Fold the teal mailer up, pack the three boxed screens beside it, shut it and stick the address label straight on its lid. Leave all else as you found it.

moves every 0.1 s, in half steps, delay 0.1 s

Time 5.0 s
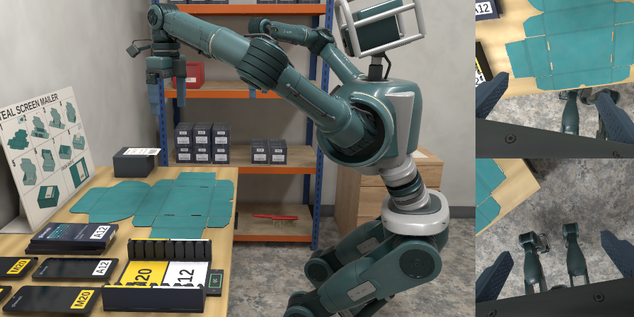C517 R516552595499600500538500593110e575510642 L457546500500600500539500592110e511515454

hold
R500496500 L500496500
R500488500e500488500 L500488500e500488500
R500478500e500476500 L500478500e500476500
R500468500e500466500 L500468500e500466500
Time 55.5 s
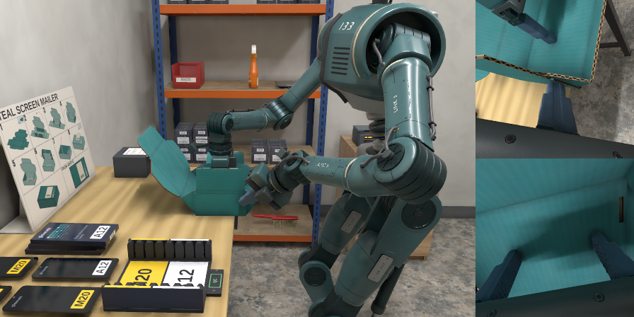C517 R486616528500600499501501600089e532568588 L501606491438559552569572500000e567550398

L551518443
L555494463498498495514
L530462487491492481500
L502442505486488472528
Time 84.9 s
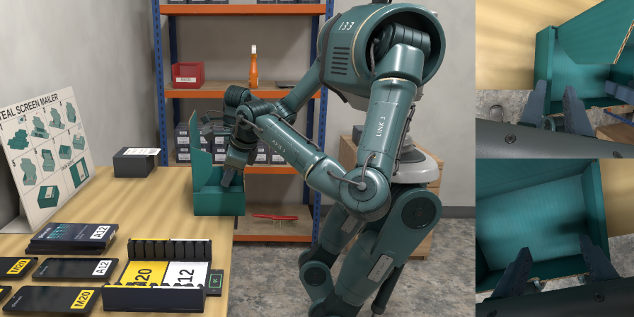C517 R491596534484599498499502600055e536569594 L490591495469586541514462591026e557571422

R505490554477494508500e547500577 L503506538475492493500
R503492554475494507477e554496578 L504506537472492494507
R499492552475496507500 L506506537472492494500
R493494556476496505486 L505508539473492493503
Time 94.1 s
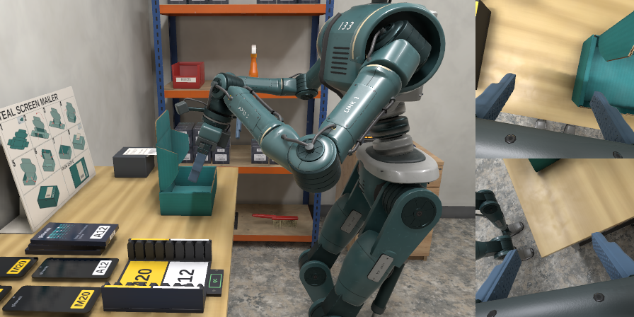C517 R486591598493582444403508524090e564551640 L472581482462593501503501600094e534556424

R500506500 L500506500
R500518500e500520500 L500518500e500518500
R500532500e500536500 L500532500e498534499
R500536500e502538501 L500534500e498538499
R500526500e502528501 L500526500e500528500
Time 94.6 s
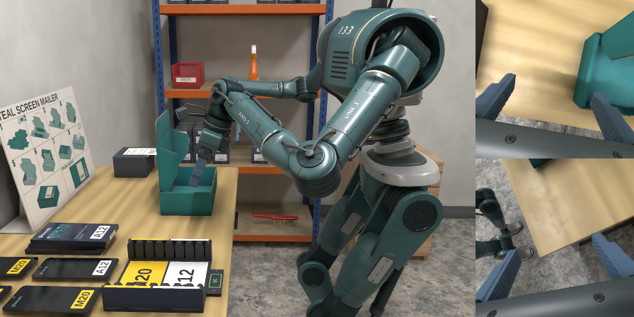C517 R486595598493582444403508524090e564555640 L472585482462593501503500600094e534560424

R500512500e500514500 L500512500e500514500
hold
hold
hold
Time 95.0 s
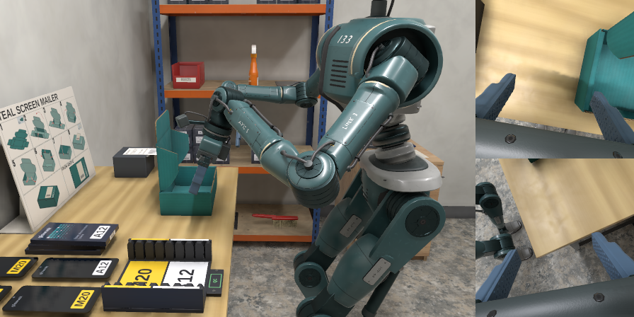C517 R486598598493582444403508524090e564559640 L472588482462593501503500600094e533564424

hold
B502502500
B509508499
B519517498
B527524498
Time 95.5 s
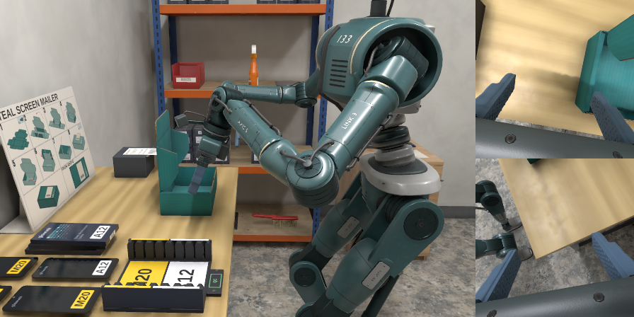C517 R484598597493582444403508524090e560559637 L470588480462592501503501600094e529564420

B531528497
B531528497
B527524498
L500500500 B519517499
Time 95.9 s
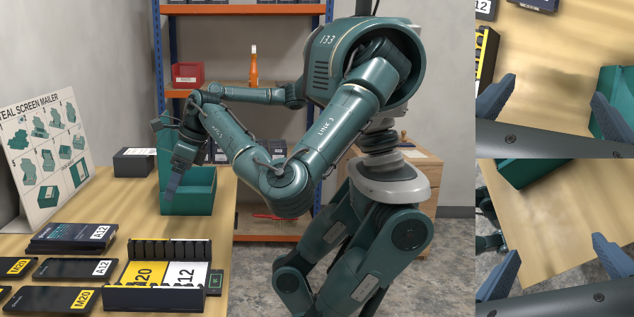C517 R470599585493583444403508525090e548559625 L456588469462593501504500600094e515564409

B509508499
hold
hold
hold
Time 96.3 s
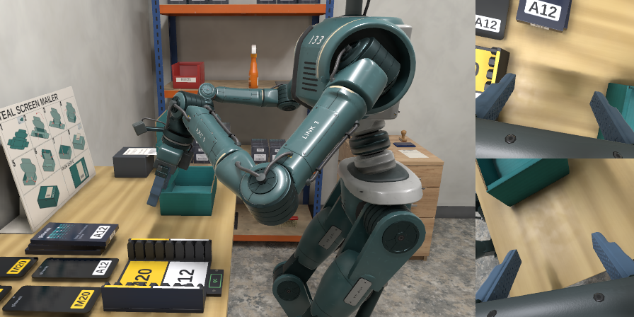C517 R467599583493582444404508525090e546559623 L452588466462593501504500600094e513564407

hold
hold
hold
L460510491501500498500
L418520484500498496503
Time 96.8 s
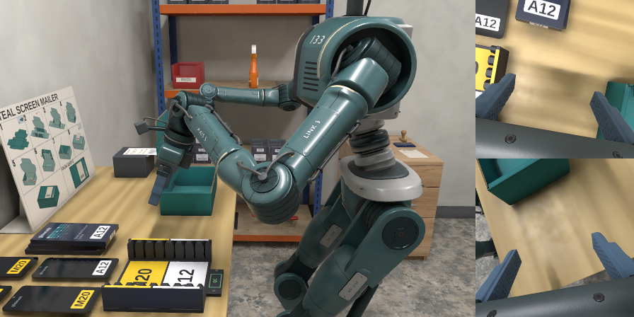C517 R467599583492582444404508525090e546559624 L452588466462593501504501600094e513564407

L399524481500498496500
L401524481500498496500
L401522481502498496500
L401522481502498496500
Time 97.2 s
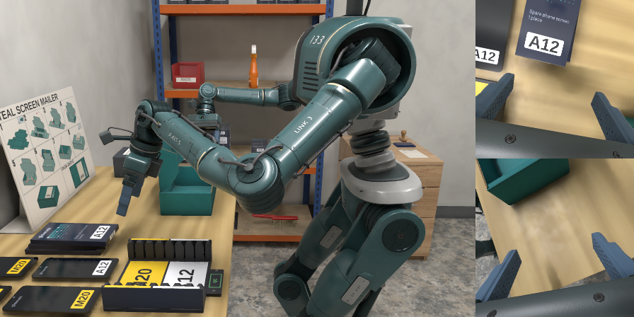C517 R467599583492583444404508525090e546559624 L433593462466594500503501600097e506561413

L401522481
L409520484499498497503
L443512491
L480502496
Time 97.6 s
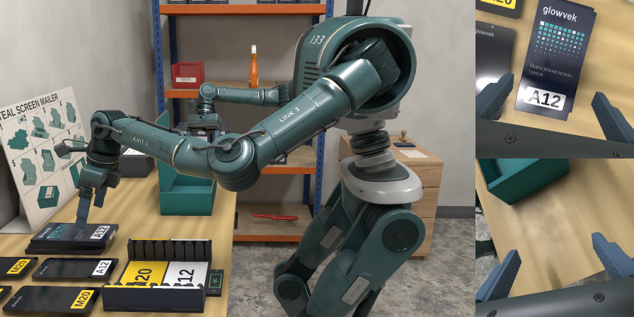C517 R467599583492583444404508525090e546559624 L411599458470595500501500600100e495553427

hold
hold
L499502502
hold
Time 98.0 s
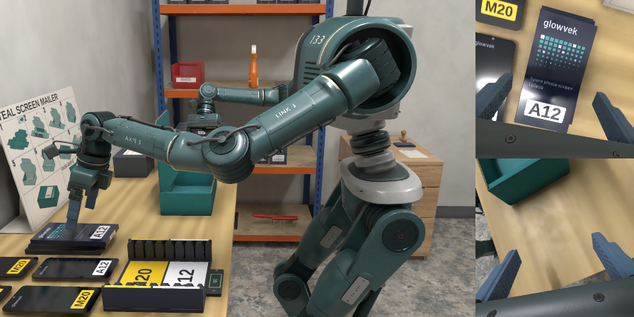C517 R467599583492582444404508525090e546559624 L410599458469595500501500600100e495553427

hold
hold
L491524500500500500496
L484546502
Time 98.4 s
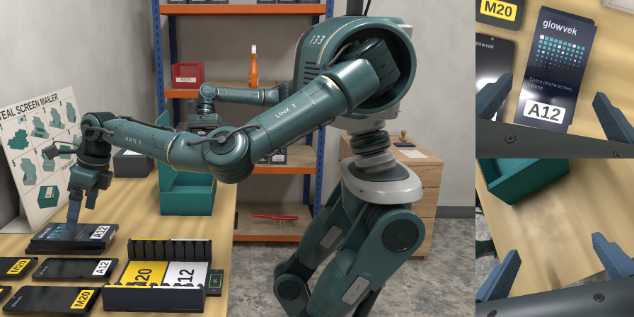C517 R467599583492582444404508525090e546559624 L409601458469595500501500600097e495553428

L482552501500498500500
L485544500
L485542500
L487538501
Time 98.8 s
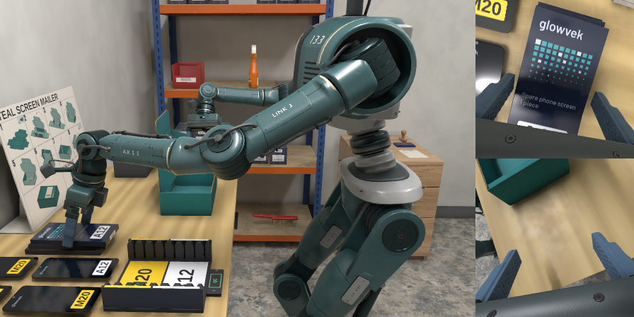C517 R467599583492582444404508525090e546559624 L405611458469595500500500600096e493554435

L492524499
hold
hold
L499500502500500500493
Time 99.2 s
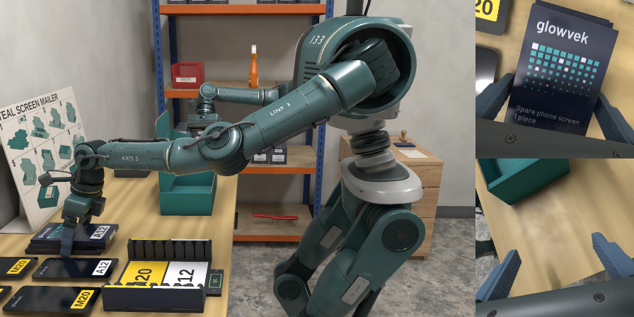C517 R467599583492582444404508525090e546559624 L404614458469595500500500600096e493553437

hold
hold
L502498501
L502498501502500501492
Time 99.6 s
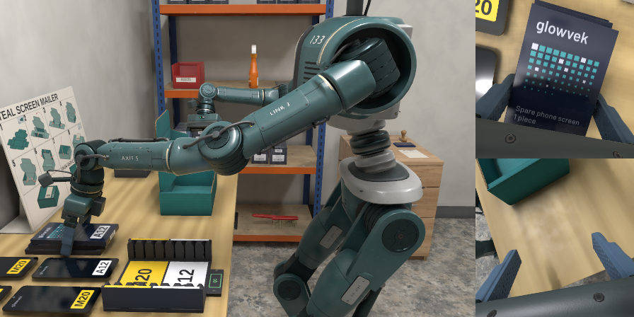C517 R467599583493582444404508525090e546559624 L404614458469595500500500600089e493553437

L500500500
L500500500500500500500
hold
hold
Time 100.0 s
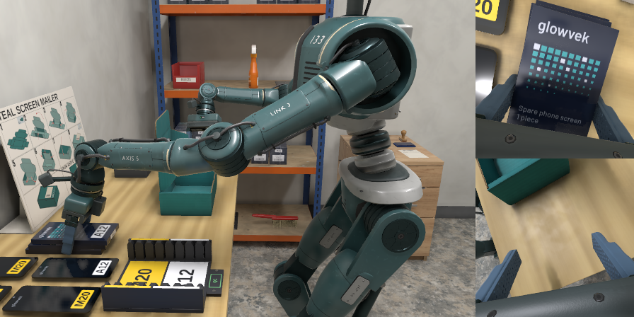C517 R467599583493582444404508525090e546559624 L404614458469595500500500600084e493553436

L500500500500500500490
hold
hold
hold
L498474499
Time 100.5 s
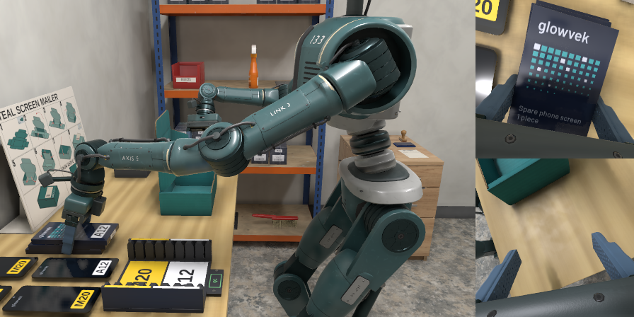C517 R467599583492582444404508525090e546559624 L404614458469595500500500600083e493553436

L498446499
L498430499
L500432500
L500434500e493476482
